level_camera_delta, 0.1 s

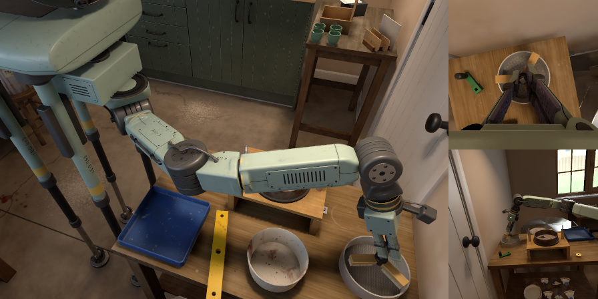R 357 618 307, 36 91 -22, -53 0 -85, 11. Base. Camera 1541, -1 71 70, 100 1 0

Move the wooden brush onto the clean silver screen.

R499525500500501499495 B500500500
